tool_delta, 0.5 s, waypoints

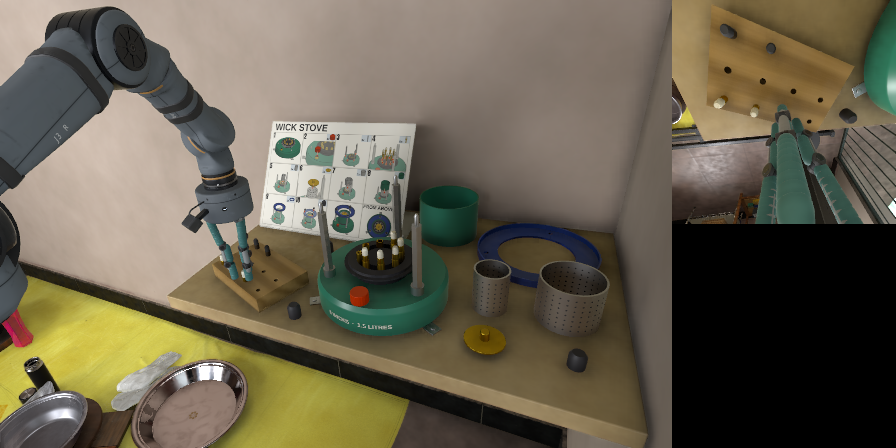R -247 463 710, 0 100 0, 97 0 23, 24. Base. Camera 523, -5 46 88, 99 11 0

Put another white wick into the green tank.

R500500503500501500476 B500500500
